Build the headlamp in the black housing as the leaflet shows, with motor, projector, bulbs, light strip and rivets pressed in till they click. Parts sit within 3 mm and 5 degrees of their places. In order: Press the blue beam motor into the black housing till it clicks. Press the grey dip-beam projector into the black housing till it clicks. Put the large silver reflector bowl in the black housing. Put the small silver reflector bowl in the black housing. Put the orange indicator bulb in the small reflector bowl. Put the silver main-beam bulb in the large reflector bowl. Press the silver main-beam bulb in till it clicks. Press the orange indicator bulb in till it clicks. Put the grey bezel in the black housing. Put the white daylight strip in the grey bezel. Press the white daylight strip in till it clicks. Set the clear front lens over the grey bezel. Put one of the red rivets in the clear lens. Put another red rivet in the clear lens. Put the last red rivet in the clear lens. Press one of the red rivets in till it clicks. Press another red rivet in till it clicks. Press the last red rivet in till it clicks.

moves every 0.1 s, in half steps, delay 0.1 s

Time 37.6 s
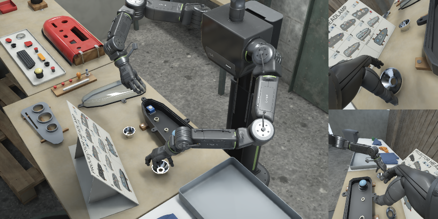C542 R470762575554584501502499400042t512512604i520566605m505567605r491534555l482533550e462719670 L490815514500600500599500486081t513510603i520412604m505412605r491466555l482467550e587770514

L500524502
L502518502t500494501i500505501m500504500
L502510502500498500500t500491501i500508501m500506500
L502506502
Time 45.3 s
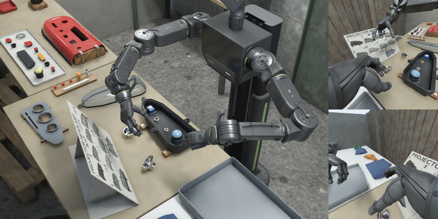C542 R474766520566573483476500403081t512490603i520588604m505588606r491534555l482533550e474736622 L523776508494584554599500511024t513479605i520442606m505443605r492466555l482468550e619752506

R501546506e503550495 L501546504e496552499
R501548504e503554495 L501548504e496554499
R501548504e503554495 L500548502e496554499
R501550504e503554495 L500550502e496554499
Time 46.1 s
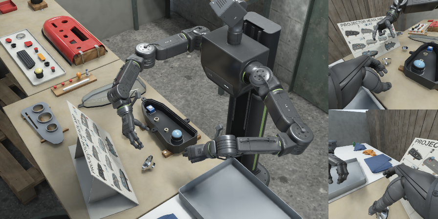C542 R474784520566573483476500403081t512490603i520588604m505588606r491534555l482533550e474754622 L523794508494584554599500511024t513479605i520442606m505443605r492466555l482468550e619771506

R501530504e505540495 L500528502e496544499
L500516502
hold
L501500504
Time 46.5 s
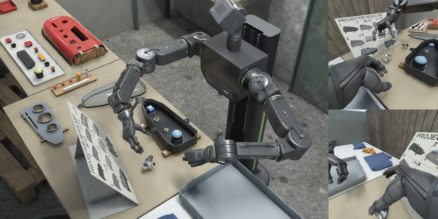C542 R474789520566573483476500403081t512490603i520588604m505588606r491534555l482533550e474761622 L523799508494584554599500511024t513479605i520442606m505443605r492466555l482468550e619778506

hold
hold
hold
R499522504
R497546505500500498500
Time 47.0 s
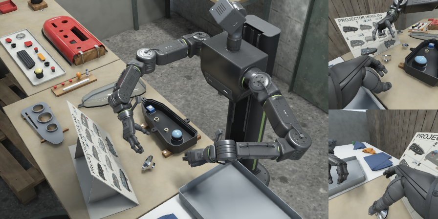C542 R474789520566573483476500403081t512490603i520588604m505588606r491534555l482533550e474761622 L523799508494584554599500511024t513479605i520442606m505443605r492466555l482468550e619778506

R497572505
R501584504500500500500
R505578503
R507562505501500504500
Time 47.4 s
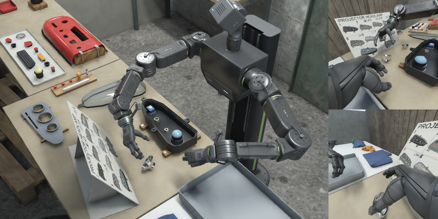C542 R474800520567573483476500403081t512490603i520588604m505588606r491534555l482533550e474767621 L523799508494584554599500511024t513479605i520442606m505443605r492466555l482468550e619778506

R505540503
R503524503
R501512504
R501506504
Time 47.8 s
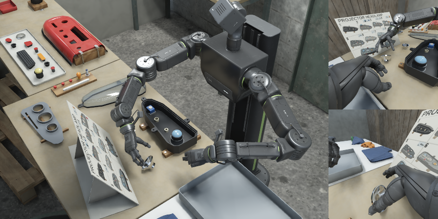C542 R474809520565574484476500403081t512490603i520588604m505588606r491534555l482533550e474772621 L523799508494584554599500511024t513479605i520442606m505443605r492466555l482468550e619778506

hold
hold
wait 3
R501516504
R503532503500502500500
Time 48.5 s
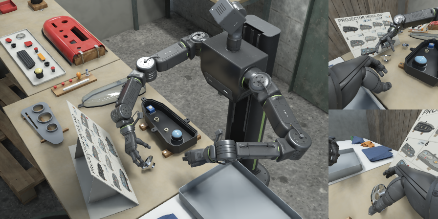C542 R474810520565574484476500403081t512490603i520588604m505588606r491534555l482533550e474773621 L523799508494584554599500511024t513479605i520442606m505443605r492466555l482468550e619778506

R503542503e507520494
R503542503e508522490
R501532504e508518492
R501524504t500507501i500495501m500498500e508518490
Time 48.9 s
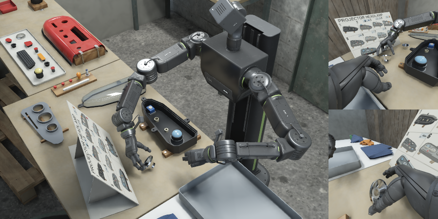C542 R475816520565574483475500403081t512490603i520588604m505588606r491534555l482533550e475776621 L523799508494584554599500511024t513479605i520442606m505443605r492466555l482468550e619778506

R501514504t500509501i500492501m500496500e505510497
R501508504i500492501e505506495
Rt500506500i500494500m500496500e503502497
Rt500505500i500495500m500496500
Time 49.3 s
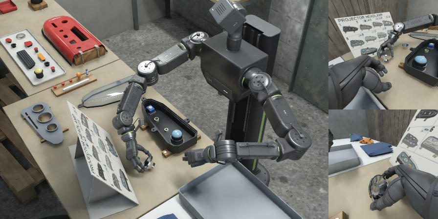C542 R475820521565574483475500403073t512498604i520581605m505585606r491534555l482533550e475778621 L523799508494584554599500511024t513479605i520442606m505443605r492466555l482468550e619778506

Rt500506500i501500500m500496500
Rt500501500i500501500m500496500
Rm500496499
Rt500505501i499497501m500499500
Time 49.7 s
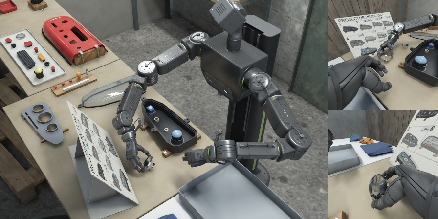C542 R475820521565574483475500403068t512501604i520581605m505581606r491534555l482533550e475778621 L523799508494584554599500511024t513479605i520442606m505443605r492466555l482468550e619778506

Rt501514501i499494501m500497500r500500499l500500499
Rt501521500i499491501m500494501r500500497l500500498
Rt501522499i500489501m500491500
Rt501520499l501500498
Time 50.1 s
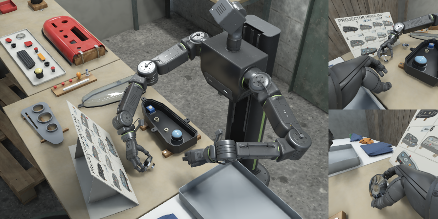C542 R475820521565574483475500403065t512503605i520580605m505581605r491534554l482533549e475778621 L523799508494584554599500511024t513479605i520442606m505443605r492466555l482468550e619778506

Rr500500498l501500498
Rr500500498
Rr500500498l500500498
hold
Rr500500498l500500498
R501494504
R503472505501498506500
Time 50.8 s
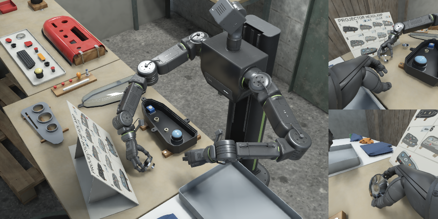C542 R475820521565574483475500403065t512503605i520580605m505581606r492534550l482533545e475778621 L523799508494584554599500511024t513479605i520442606m505443605r492466555l482468550e619778506

R504444509503494512500r500501498l500501499
R511418520505490523500
R518404535506488534500
R526408551507486539500e475396545
